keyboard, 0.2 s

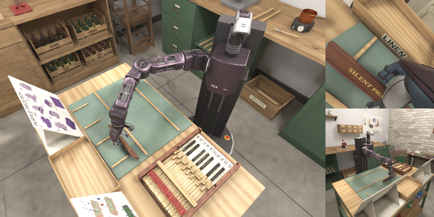R -205 913 516, 30 92 24, -71 38 -59, 37, tips 13 13 105, 20 62 105, 5 62 106, -8 34 55, -18 33 50. Base. Camera 967, 0 78 62, 100 0 0

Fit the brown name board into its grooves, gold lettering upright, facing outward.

> f1 w1 k1 j1 x10 thumb 0 3 0 index 0 -4 0 middle 0 -3 0
